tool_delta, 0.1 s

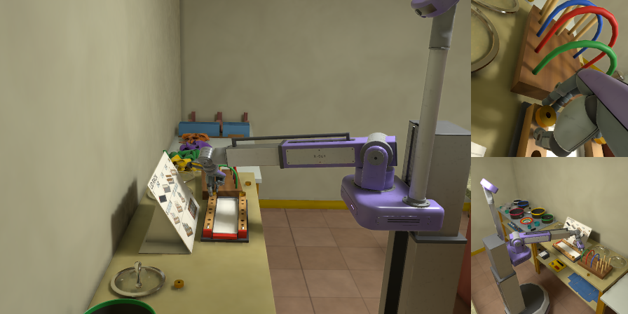R -88 756 1916, 1 100 -1, 30 1 95, 34, tips 15 23 122, 23 71 123, 6 71 123, -8 29 65, -18 31 57. Base. Camera 1659, 1 29 96, 100 -2 0

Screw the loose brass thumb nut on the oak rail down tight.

R499500500500501443505t500498500i501503500m500502500r500501505l500500506 B500500500
